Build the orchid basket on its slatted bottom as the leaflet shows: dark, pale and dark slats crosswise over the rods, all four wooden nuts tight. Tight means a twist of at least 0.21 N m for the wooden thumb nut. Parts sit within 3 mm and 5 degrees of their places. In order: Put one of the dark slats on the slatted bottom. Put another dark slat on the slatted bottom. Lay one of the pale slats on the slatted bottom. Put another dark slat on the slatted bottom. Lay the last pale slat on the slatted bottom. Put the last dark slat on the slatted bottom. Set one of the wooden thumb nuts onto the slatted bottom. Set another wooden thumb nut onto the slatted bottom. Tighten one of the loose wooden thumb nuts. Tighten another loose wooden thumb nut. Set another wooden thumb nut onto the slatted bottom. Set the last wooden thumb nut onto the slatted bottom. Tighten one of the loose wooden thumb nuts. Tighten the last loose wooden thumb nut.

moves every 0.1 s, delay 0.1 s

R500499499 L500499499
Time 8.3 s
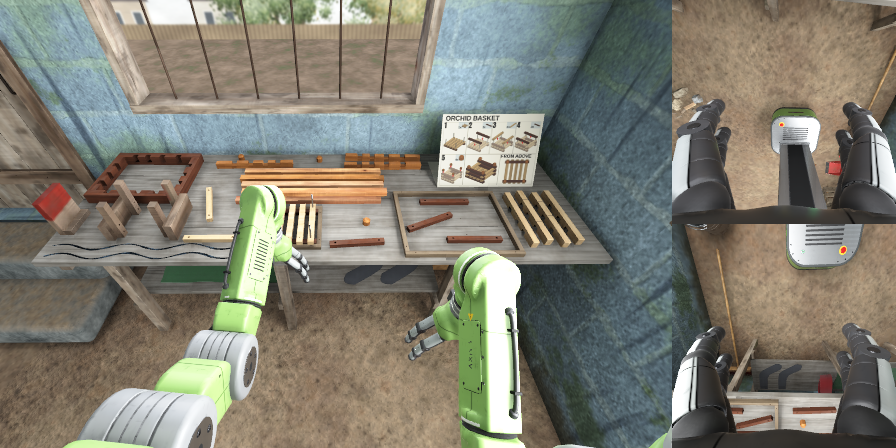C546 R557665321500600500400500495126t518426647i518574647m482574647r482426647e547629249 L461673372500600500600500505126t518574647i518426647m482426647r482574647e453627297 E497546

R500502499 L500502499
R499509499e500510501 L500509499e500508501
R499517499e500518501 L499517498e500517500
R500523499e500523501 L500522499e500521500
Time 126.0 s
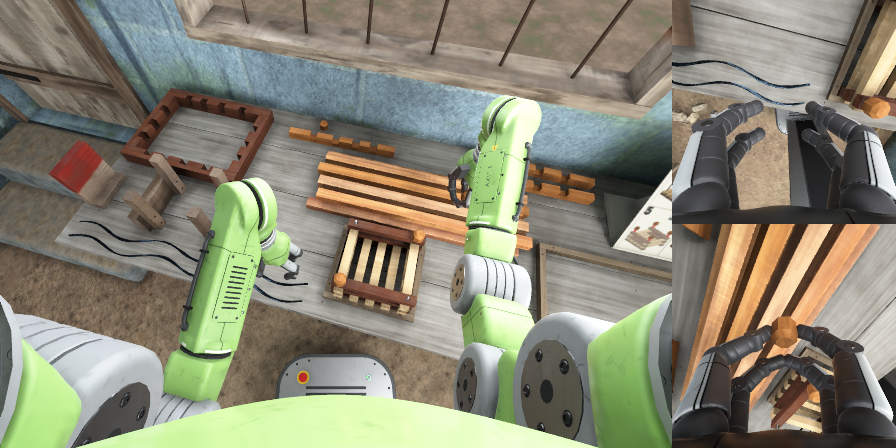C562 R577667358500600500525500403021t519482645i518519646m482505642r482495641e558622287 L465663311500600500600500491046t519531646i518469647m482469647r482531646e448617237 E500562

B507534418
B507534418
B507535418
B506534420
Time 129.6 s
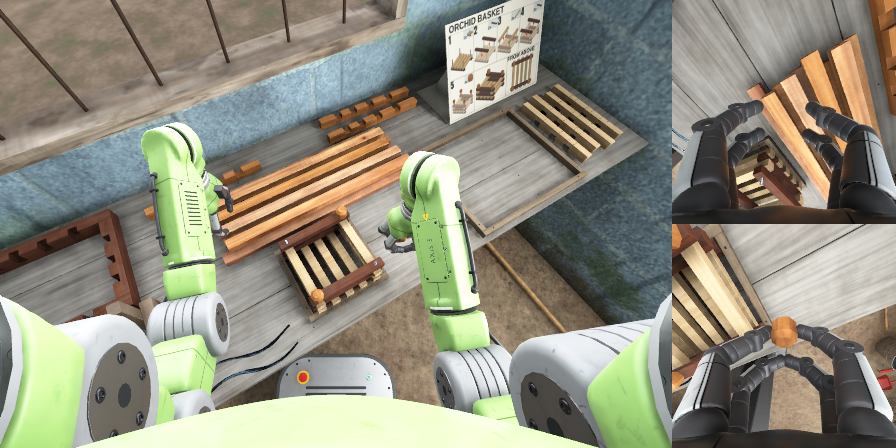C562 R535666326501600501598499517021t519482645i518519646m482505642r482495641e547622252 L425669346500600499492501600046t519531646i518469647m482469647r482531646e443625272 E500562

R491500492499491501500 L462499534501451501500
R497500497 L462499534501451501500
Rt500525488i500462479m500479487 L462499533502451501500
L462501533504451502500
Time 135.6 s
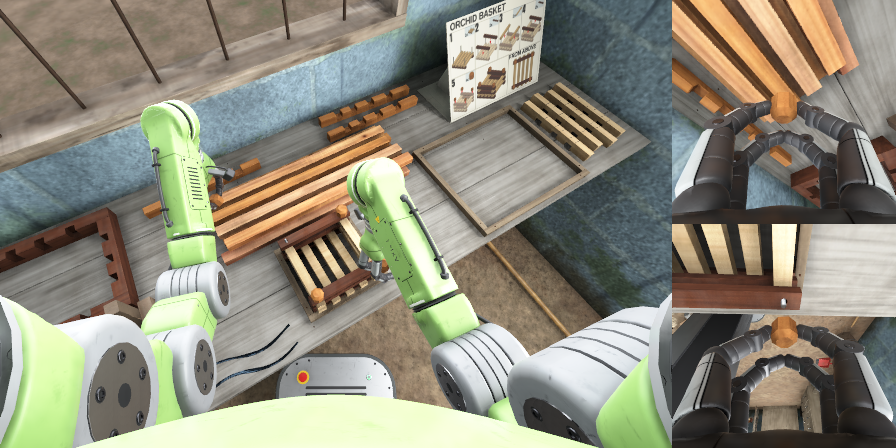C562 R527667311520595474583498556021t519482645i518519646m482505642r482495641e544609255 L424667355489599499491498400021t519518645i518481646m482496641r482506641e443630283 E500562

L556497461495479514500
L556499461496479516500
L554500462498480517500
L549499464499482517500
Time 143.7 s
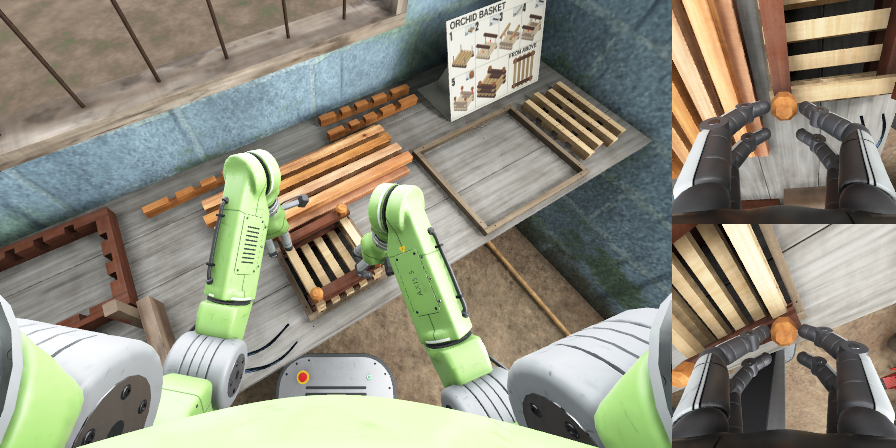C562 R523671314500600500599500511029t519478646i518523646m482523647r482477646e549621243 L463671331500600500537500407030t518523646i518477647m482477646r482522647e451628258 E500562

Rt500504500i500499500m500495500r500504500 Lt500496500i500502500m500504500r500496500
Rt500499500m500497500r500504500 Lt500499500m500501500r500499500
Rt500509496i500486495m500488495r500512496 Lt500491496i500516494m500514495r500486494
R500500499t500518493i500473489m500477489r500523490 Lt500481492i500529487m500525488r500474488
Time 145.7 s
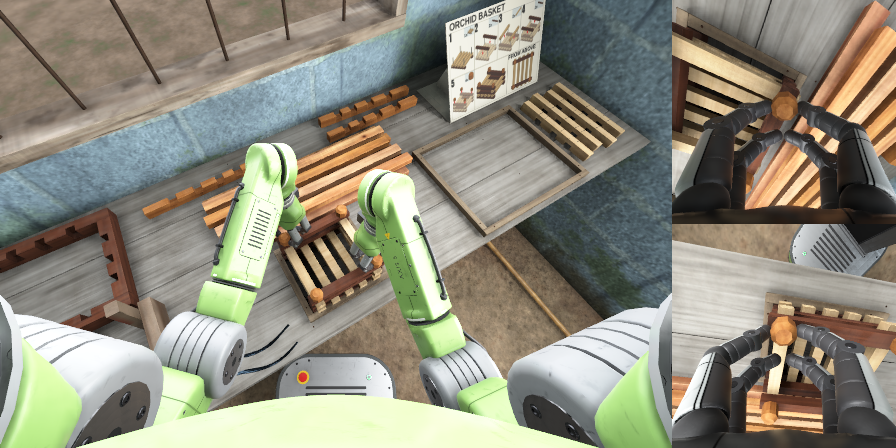C562 R519672322500600500418500443025t519480647i518521647m482510644r482488644e545633253 L470672336500600500425500566025t519521647i518480647m482491643r482508643e452616262 E500562

R507499501500554500500t500508497i500490497r500501500e501501500 L504500491500555500500i500513495m500501499e499501493
R508499500500555500500i500489497m500499500e501501498 L502500490501555500500i500512496r500501500e499502492
R508499498500555500500e502500497 L500500490500555500500t500492497m500499500e498501492
R507499496500554500500t500509497i500488496m500498499r500502499e502500495 L498500491500555500500e498502493
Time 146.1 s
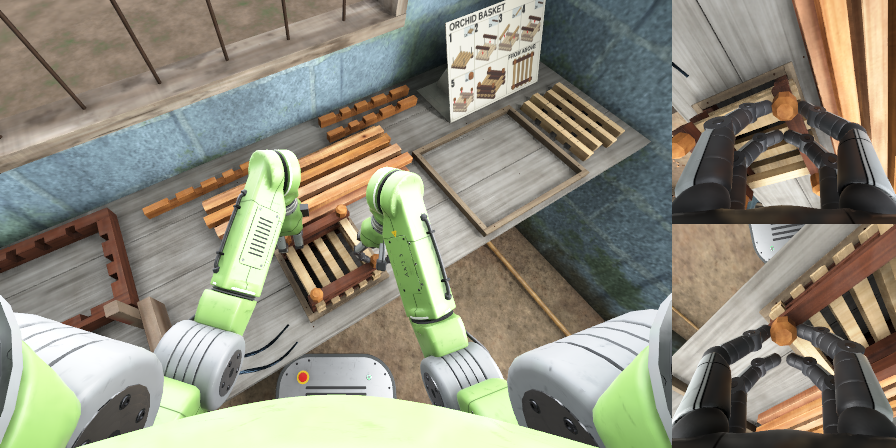C562 R523672323500600500403500522025t519480647i518521647m482510644r482489644e545633253 L472672333500600500499500600025t519521647i518480647m482492643r482508643e452616259 E500562

R506500495500554500500e502500494 L496500491500555500500t500490497i500513496m500501500r500499500e498502493
R505499494500555500500i500489496e502499494 L495500492500555500500t499489496i501515495m500503499r500497498e498501493
R504499493500555500500t500508497e502499493 L494500493500555500500t499488496i501516494r500496498e498501494
R503499492500554500500e502500493 L492500494500555500500i501516495e498500494
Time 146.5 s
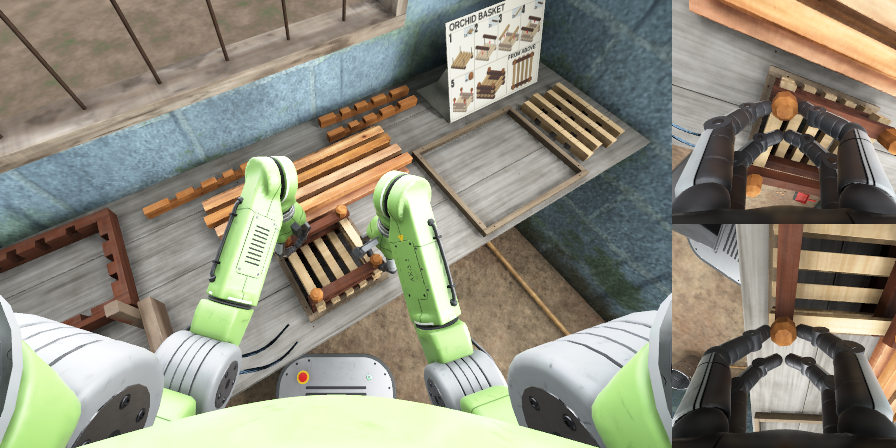C562 R526672321500600500450500587025t518480647i518520647m482508643r482490643e546633251 L470672330500600500574500568025t518521646i518480647m482493643r482507642e451617256 E500562

R501499492500549500500e502500493 L492500496500556500500e498501496
R500499493500541500500t500510497i500488496m500499500e502501495 L492500498500555500500e499501498
R500499495500528500500m500498500r500501500e501501497 L492500499500550500500e499500499
R500499497500512500500i500487496 L493500500500541500500t500490497i501515495r500499500e499499500
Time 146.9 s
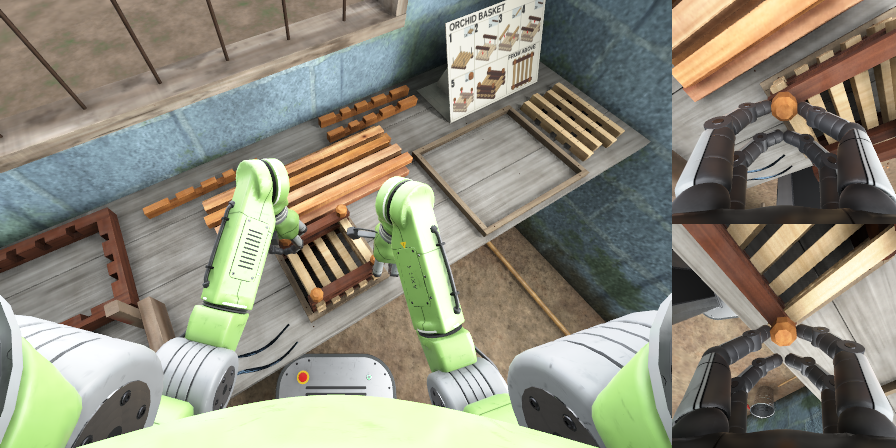C562 R526672318500600500516500599025t518480647i518520647m482508643r482490643e547633248 L467672329500600500600500492024t518520646i518480647m482493642r482507642e450617254 E500562

R500499499m500499500 L495500500500528500500e500498501
Rt500509497i499488496m500501500r500499500 L498500499500513500500e500498501
Rt500508497i499490497m500502501r500498501 Lt500490497i500514495m500501500r500499500
Ri499491497m500503501r500497501 L500500499t500491497m500499500
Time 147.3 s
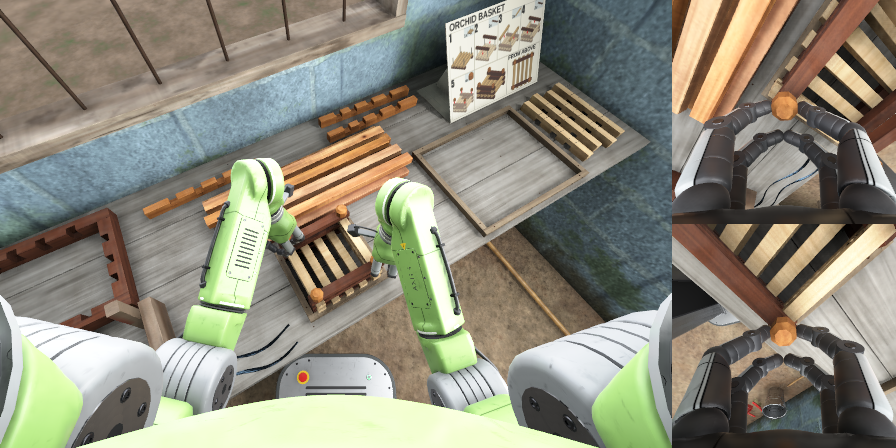C562 R526673318500600500521500598024t518480647i518520647m482507643r482491643e547633247 L465672329500600500591500458025t518520646i518480647m482493642r482507643e450617254 E500562

Rt500507498i499492498m500503501 Li500513496r500500501
R500499499500498500500t500504499i500496499m500501500r500499500 L500500499500497500500t500495499i500507498r500500499
R500499500500494500500t500501500i500499500m500498499r500502499 L501500498500494500500t500499500i500500501m500501500r500500499
R500499501500488500500t500499500i500501500m500499500r500501500 L502500498500488501500t500501500i500499500m500499500r500501500
R500500502500481500500t500498500i500501500m500501500r500499500 L503500498500481501500t500502500i500499500r500502501
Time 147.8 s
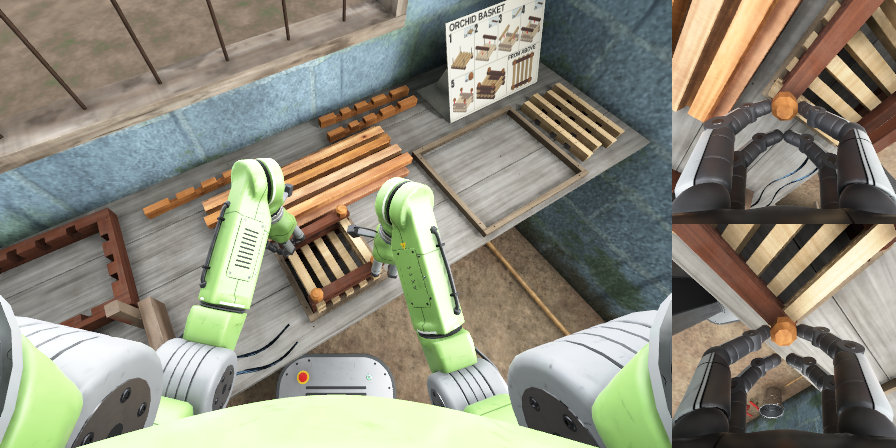C562 R526673318500600500517500599026t518479647i518521647m482509643r482489644e547633248 L466672329501600500593500462026t518521647i518479647m482492643r482507642e450617254 E500562

R500500504500470500500t500498499i500502499m500502500r500497500 L505499499500470500500i500498499m500498500r500503500
R499499506500457500500t500498500i500503500m500503500r500497500 L507499499500457500500t500502499i500497499m500497500r500504500
R497499507500448500500t500495500i500506500m500513502r500489502 L508499500500448500500t500505500i500494500m500488502r500513502
R495499506500446500500t500496500i500504500m500514502r500488502 L508499502500445500500t500504500i500496500m500486503r500514503
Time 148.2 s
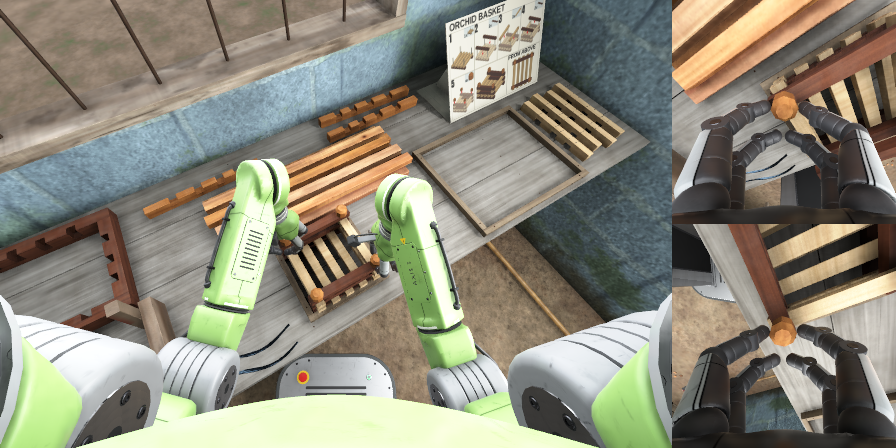C562 R526672321500600500462500593032t518476647i518524647m482511643r482487644e547630250 L468672329500600500598500517032t518524646i518476647m482489643r482511643e451620255 E500562

R494499505500445500500t500498500m500512502r500490502 L508499504500445500500t500502500i500498500m500488503r500512503
R494499503500445500500m500507502r500494502 L507500505500445500500m500492502r500507502
R493499502501446500500m500504501r500497501 L505500506500446500500r500504501
R492500501501446500500 L503499506501446500500
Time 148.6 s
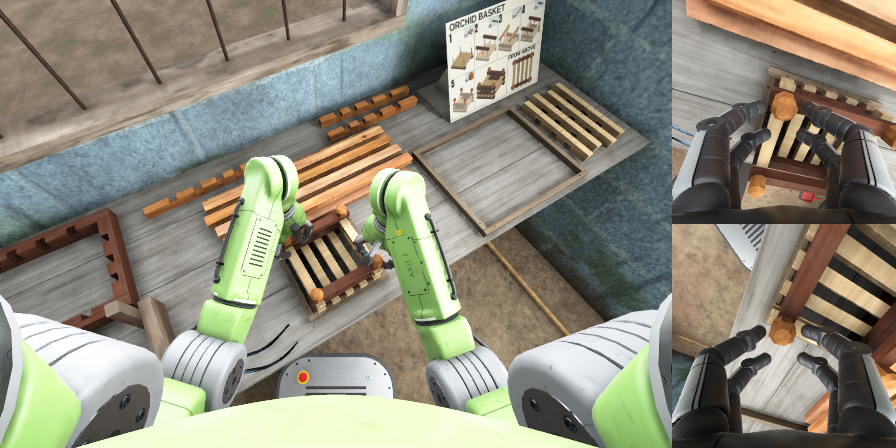C562 R524672323500600500410501544038t518473647i518527647m482524646r482475646e546628251 L471672330500600500561501579038t518527647i518473647m482476646r482524646e452623257 E500562

R491500498500445500500r500499500 L501499507501445500500
R492499497500445500500 L500499507500445500500r500501500
R492499496500446500500 L499499507500445500500
R493499494500446500500 L497500507500446500500
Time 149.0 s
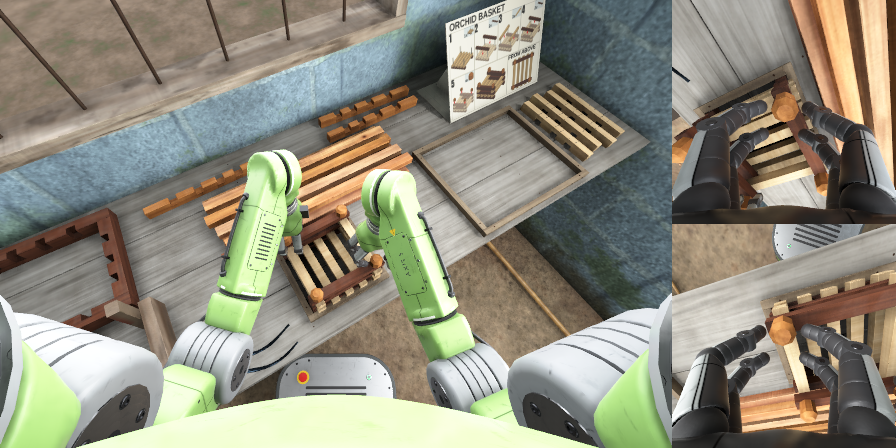C562 R520672323500600500407500462038t518473647i518527647m482526646r482474647e546625251 L472672334500600500483500598038t518527646i518473647m482474646r482526646e453627261 E500562

R495499493500445500500 L495500506500446500500
R496499492500445500500 L494499505500445500500
R497499491500446500500 L493499503500445500500
R500500490500446500500 L492499502500445500500
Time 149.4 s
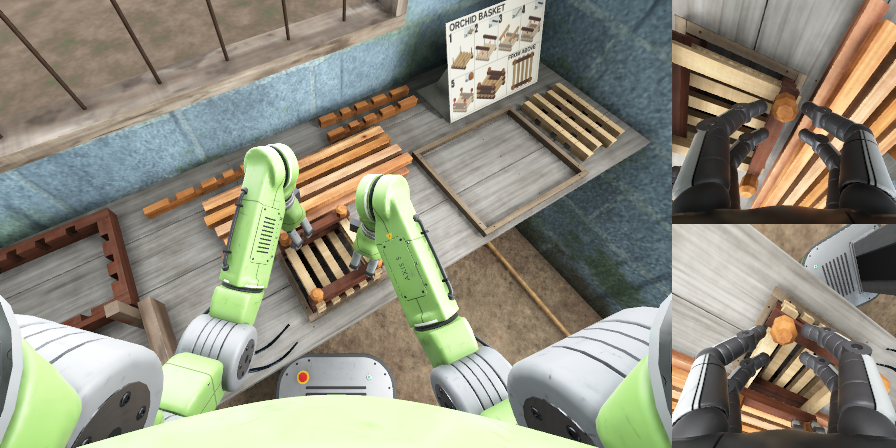C562 R518672320500600500465500406038t518473647i518527647m482526646r482474647e546621249 L470672337500600500415500553038t518527646i518473647m482474646r482526646e453630264 E500562

R501500491500445500500 L492499500500446500500
R502500491500445500500e502497496 L492499498500446500500e498503499
R504499492500445500500e503499493 L491500496500445500500e498502498
R506499493500446500500e503500493 L492500495500445500500e498501496
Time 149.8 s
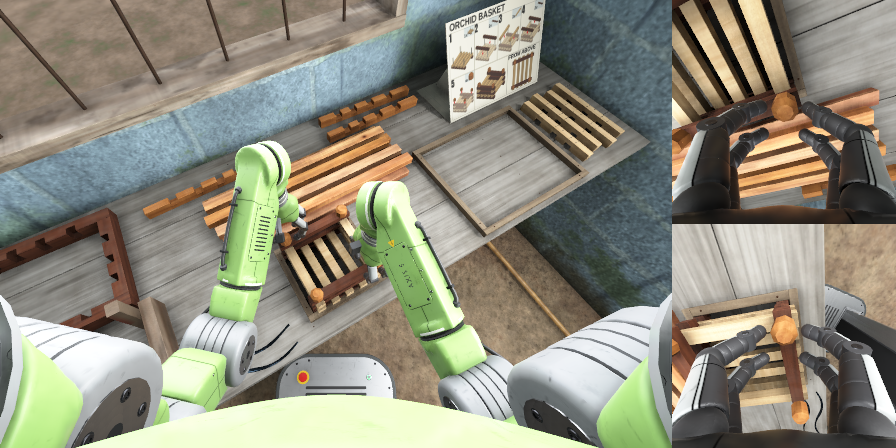C562 R518672317500600500546500411038t518473647i518527647m482526646r482474647e548619246 L466672337500600500404500473038t518527646i518473647m482474646r482526646e452633265 E500562

R507499494500445500500e503502494 L494500494500445501500e498500495
R508500496500445500500e502501494 L495499493500446501500e498499494
R509500497500446500500e501498496 L497500491500446500500
R508500499500445500500e501499497 L498500490500445500500
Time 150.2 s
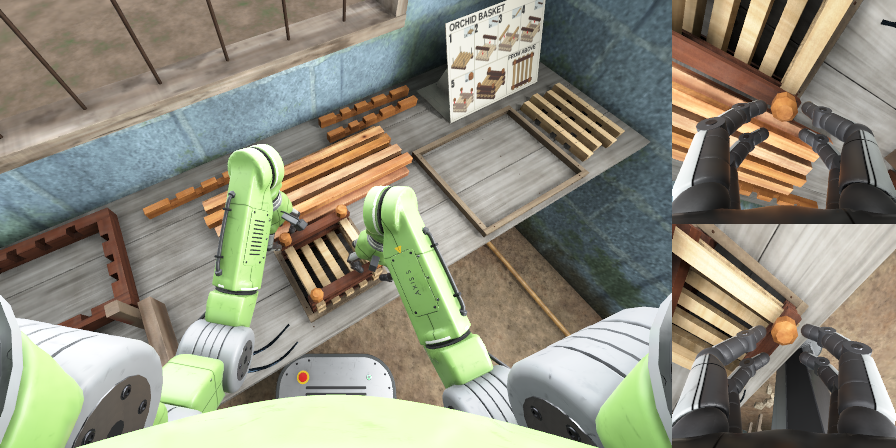C562 R521672315500600500597500475038t518473647i518527647m482526646r482474647e549619243 L464672335500600500455500411038t518527646i518473647m482474646r482526646e451633263 E500562

R507499500500450500500e500501499 L500499492500450500500e499499493
R506499501500459499500e500498500 L501499494500459500500e499496494
R504499501500473500500e500495500 L501500495500473500500e500500497
R502500500500488500500e500498500 L500500497500488500500e500503499
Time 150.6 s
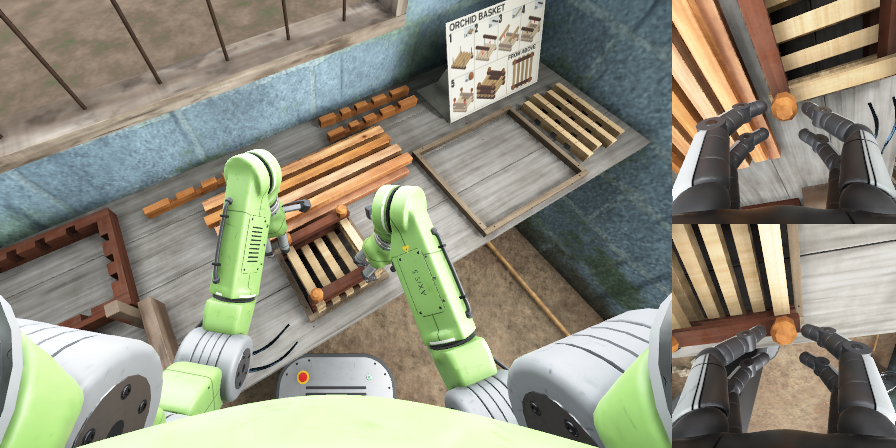C562 R524672315500600500589500546038t518473647i518527647m482526646r482474647e549618242 L463672332500600500527500404038t518527646i518473647m482474646r482526646e451634260 E500562

hold
hold
hold
hold
hold
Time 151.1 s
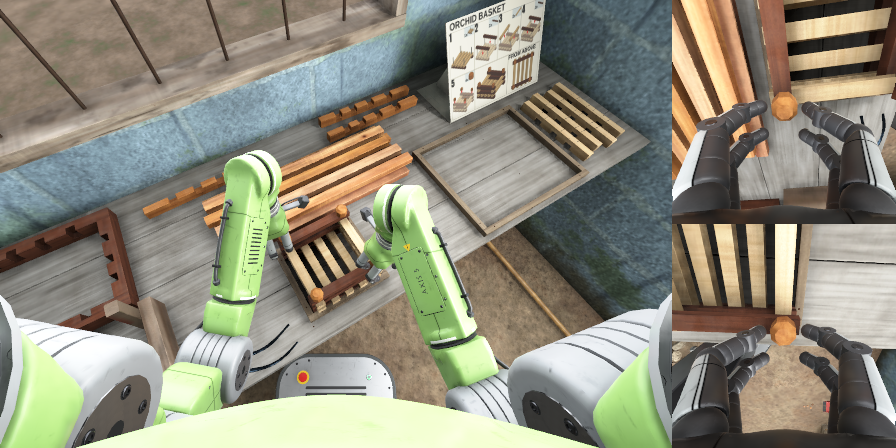C562 R525672315500600500583500555038t518473647i518527647m482526646r482474647e549617242 L463672331500600500537500407038t518527646i518473647m482474646r482526646e451635260 E500562

R499499498
hold
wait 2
Rt500506500i500495500m500496500r500505500 Lt500495500i500505500m500505500r500495500
hold
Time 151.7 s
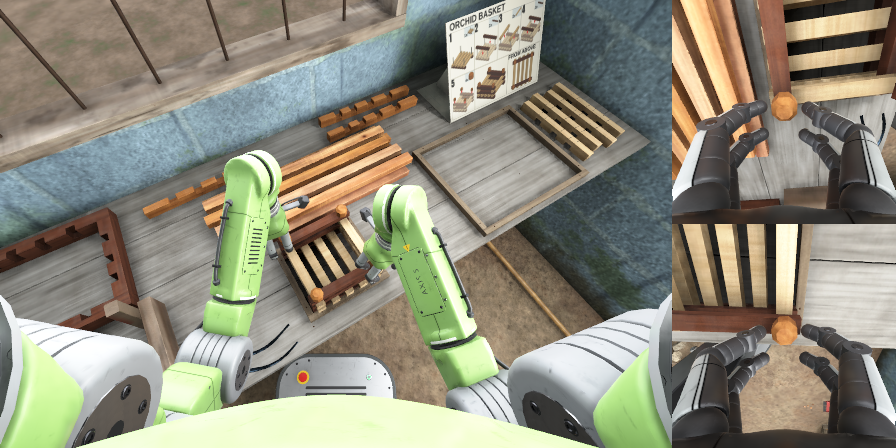C562 R524672315500600500583500555038t518473647i518527647m482526646r482474647e549617242 L463672332500600500537500407037t518527646i518473647m482474646r482526646e451635260 E500562

Rt500506500i500495500m500496500r500505500 Lt500495500i500505500
Rt500505500i500495500m500496500r500505500 Lt500495500i500505500m500505500r500495500
Rt500501500i500499500m500496501r500504500 Lt501500500i500505500
Rt500502499i500498499m500499500r500501500 Lt500491497i500514495m500512496r500488496
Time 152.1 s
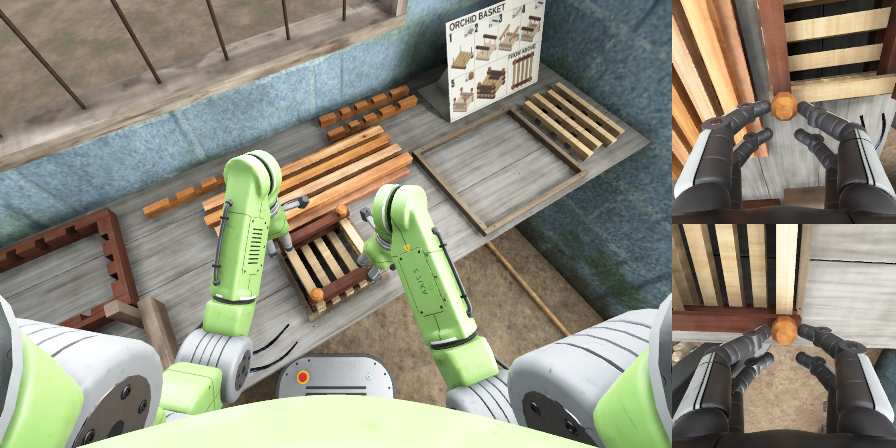C562 R524672315500600500583500555027t518480647i518523647m482521646r482480647e549617242 L463672332500600500537500407027t518521647i518478647m482480646r482520646e451635260 E500562

Rt500510496i500486495m500489496r500511496 Lt500481492i500527488m500524489r500476489
Rt500518493i500475491m500479491r500521491 Lt500477490i500532484m500527486r500473486
R499500499500507500500t500519492i500473489m500479490r500522490 L500499500500507500500t500480491i500528486m500515492r500485492
R497499498500519500500t500517493i500476491m500489495r500511495 L500499502501519500500t500480492i500528488m500511495r500489495
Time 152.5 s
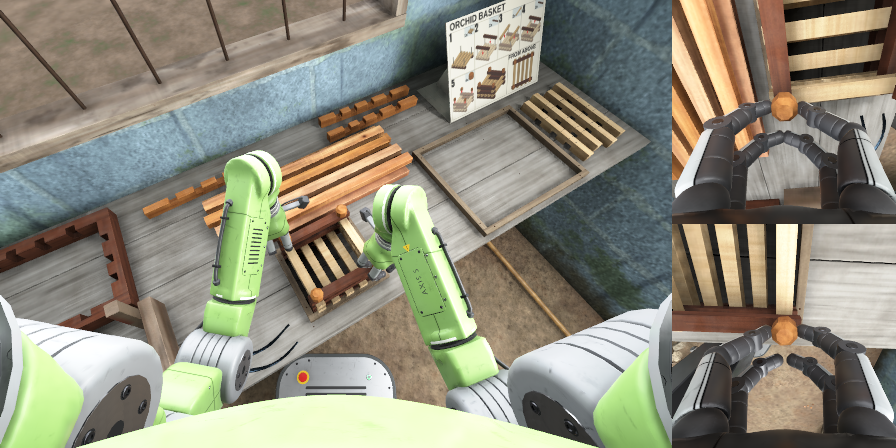C562 R524672315500600500584500554024t518481647i518521646m482507641r482494641e549617242 L463672331500600499536499407024t519520646i518480646m482495641r482506641e451635260 E500562

R495499497500533500500t500515495i500480493m500497499r500504499 L500499504501533500500t500482494i500526490m500509497r500491497
R493499497501546500500t500513496i500483494m500499500r500501500 L500499506500546500500t500483494i500524490m500508497r500492497
R492499499501552500500t500511496i500484494m500501500r500499500 L501499507500553500500t500486495i500521492m500505498r500495498
R492500500500554500500t500509497i500486496m500502501r500498501 L503499507500555500500t500487495i500521492m500504498r500496498
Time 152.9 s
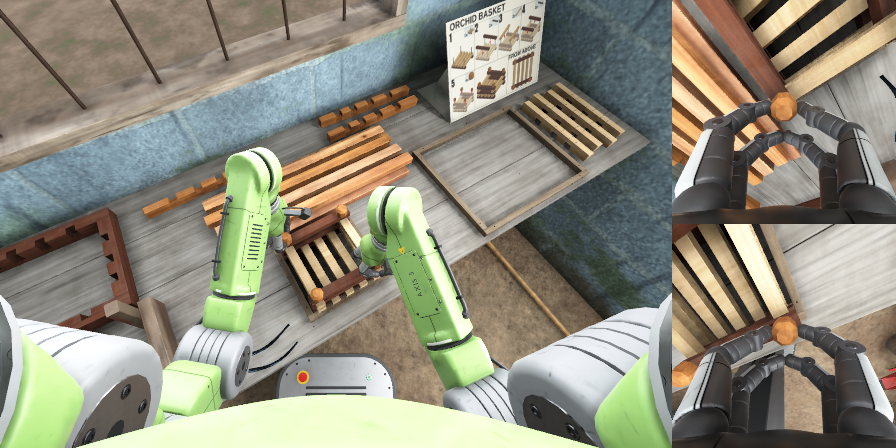C562 R521672314500600500600500491025t518481647i518522647m482508642r482494642e549621243 L463672334500600500470500405024t519520646i518480647m482494642r482506642e451632262 E500562

R492500502500555501500t500507498i500489497m500504502r500496502 L505499506500555500500t500488496i500518493m500502499r500498499
R493500503500555501500i500490497m500505502r500496502 L506499505500555500500t500489496i500517494m500501500r500499500
R494500504500555500500t500506498i500490497r500496501 L507499503500555499500t500490497i500516495m500501500r500499500
R495500506500555500500i500491497m500503501r500497501 L508499502500555499500i501515495m500500501r500500501
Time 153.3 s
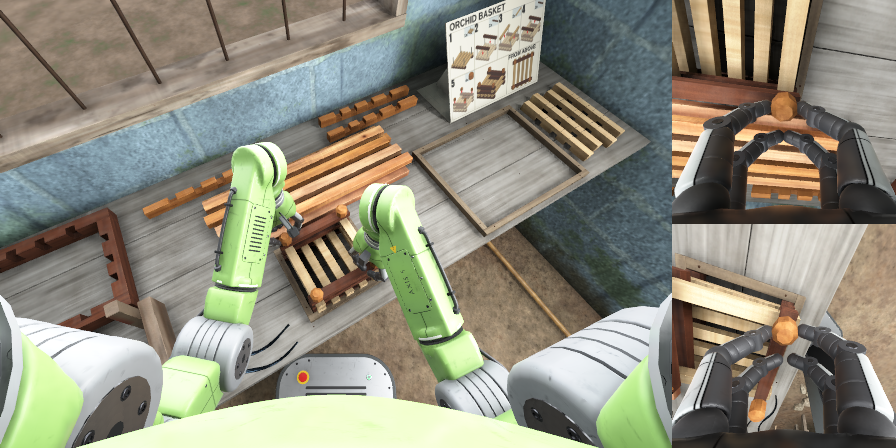C562 R519672316500600500568500427025t518481647i518522647m482512644r482490644e548625245 L465672337499600500414499449024t519520646i518480647m482493642r482507642e452629264 E500562

R496500506500555500500t500506498m500502501 L509499500501555500500t500490497i501514495
R498500507500555500500i500490497m500501500r500499500 L509499498501555500500t500491497i501513496m500499500r500501500
R500500507500555500500t500507497i500489496m500499499r500501499 L508500496500555500500t500491497i501512496m500498500r500502500
R502499507500555501500t501508497i500488497m500498499r500502499 L508500495500555500500t500492498i501510497m500497501r500503501
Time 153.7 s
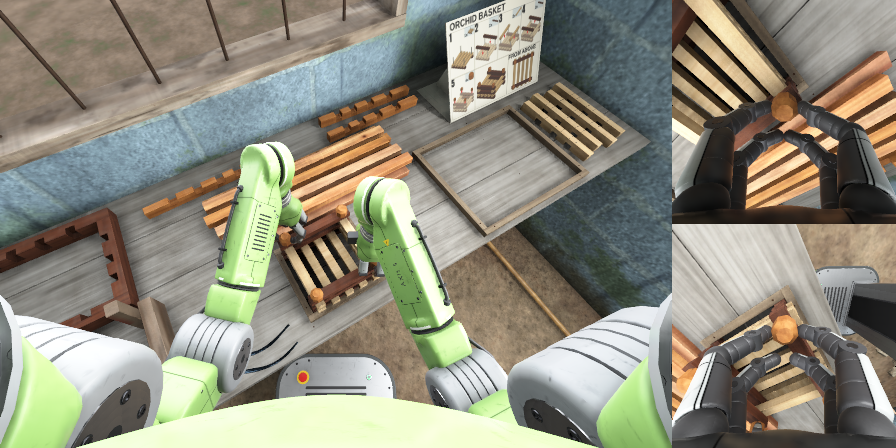C562 R518672319500600500491500400026t518481647i518522647m482514644r482488644e546629250 L469672337500600500405500530025t519521647i518480647m482492643r482508643e452626264 E500562

R504499506500555501500t501509497i500487496m500497499r500503499 L507500493500554500500i501510497m500497501r500503501
R505500505500555500500t500512496i500484495m500494498r500506498 L506499492500554500500i501511496m500499500r500501500
R506500504500555500500m500494498r500506498 L504499491500555500500i501510497
R507499503500555500500m500497499r500503499 L502500490500555500500
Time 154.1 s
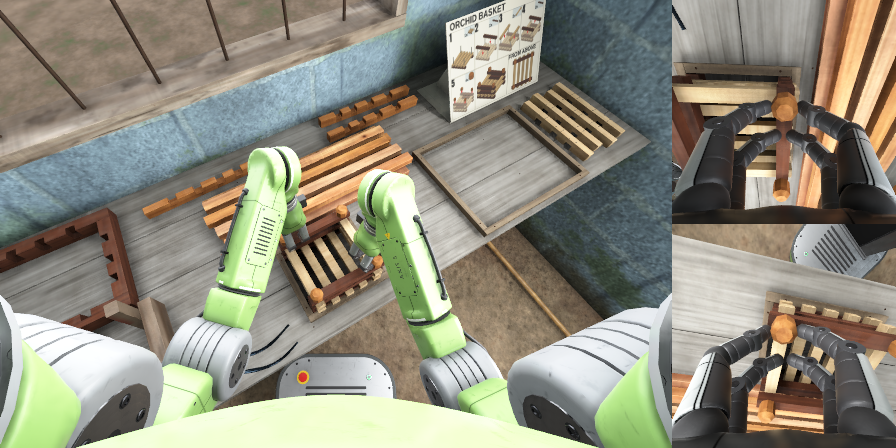C562 R519672322500600500420500440025t518480647i518521646m482509643r482493643e545632253 L472672335500600500459499591025t519521647i518480647m482490644r482510644e453623261 E500562

R508499501500555500500t500511496i500486496m500500501 L500499490500555500500
R508500499500555500500t500510496i500488496m500502500r500498500 L499499490499555500500t499492497i501509497m500499500r500501500
R507500498500555500500t500509497i500489497m500502501r500497501 L497499491499555500500i501509497e498483492
R507500496500555500500i500490497m500503501r500497501 L495499492500555500500i501509497e497488492
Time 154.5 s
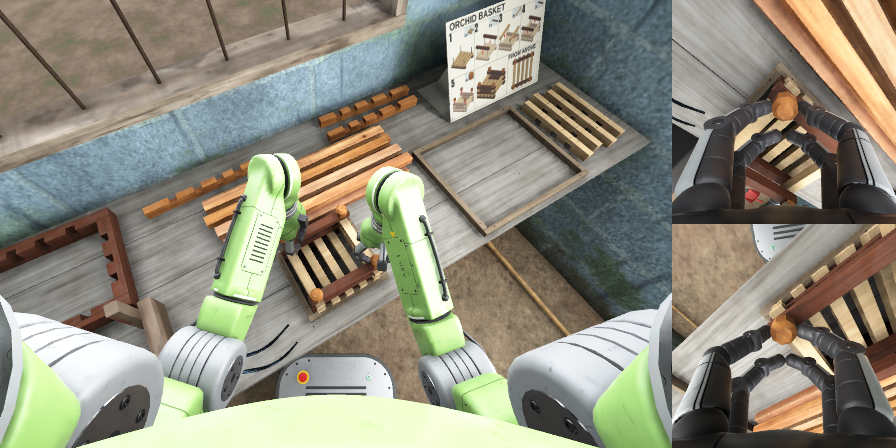C562 R523672323500600500402500520025t518480647i518521646m482509643r482493642e545636254 L472672331500600500540500592025t519521647i518480647m482490643r482511643e452620258 E500562

R507499494500555500500t501510497i500489497m500501501r500499501 L494499493500555500500t500491497i502512496m500501500r500499500e497497492
R506500493500555500500t501511496i500488496m500499499r500501499 L493499494500555500500t500490496i502514495m500503499r500497499e498500494
R504500492500555500500t501512496 L492499496500555500500t500489496i502515495m500504499r500496499e498501496
R502499491500555500500t500511496 L492499498500555500500t500490496i502515495e499500497
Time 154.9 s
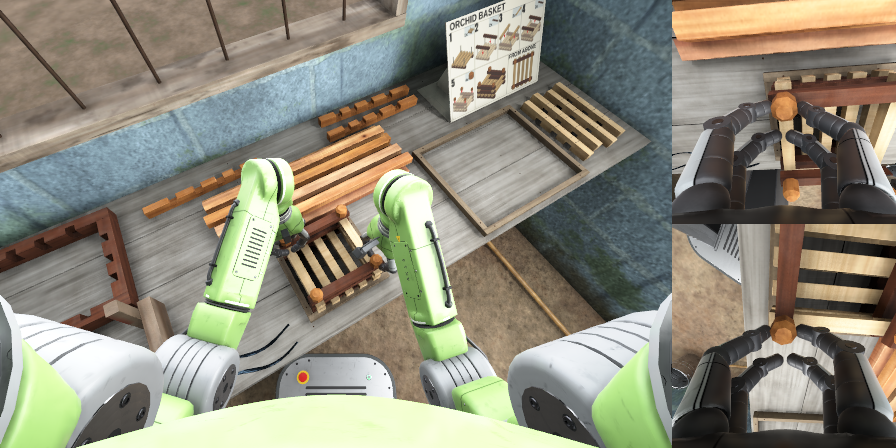C562 R526672321500600500450500586025t518480647i518520646m482510643r482492643e546638252 L469672329500600500595500531024t519520647i518480647m482491643r482509643e451617254 E500562

R501499492500550500500r500501500 L492499499500550500500i502514496m500501500r500499500e499501499
R499500493500541500500t500512496i500487496m500499500 L494499500500541500500t500491497i502513496e499500500
R499500495500527500500r500501500 L496499501500528500500t499492497i502513496m500499500r500501500
R499499497500512500500m500499500 Li502512496
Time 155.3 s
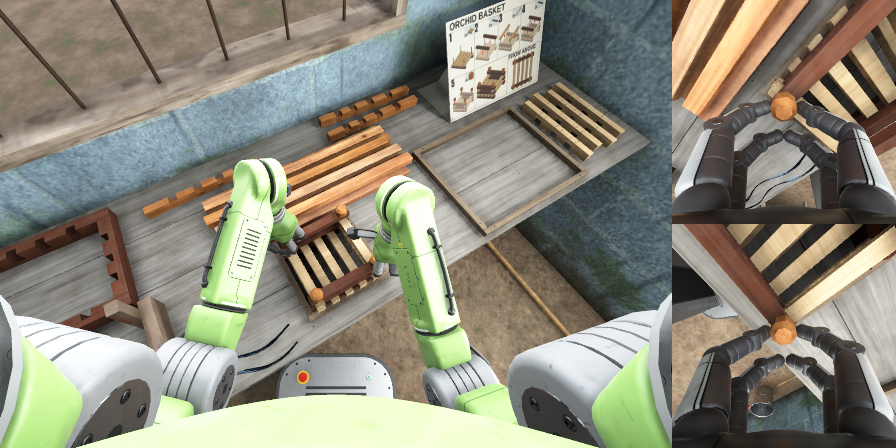C562 R526672318500600500515500599025t518480647i518520646m482509642r482493642e547638249 L466672329500600500593500464024t519520646i518479647m482493643r482508643e450617254 E500562

Lt500493498i502512497m500498501r500502501
Li502512497
Rt500510497i500488496m500501501r500499501 Lt500492497i502512496m500499500r500501500
R500500500500498500500t500505498i500494498m500501500 L500499499500499500500t500496499i501506498
R500500501500494501500t501500500i500499500m500500499r500501500 L501499499500495500500t499500500i500500499m500501500r500499500
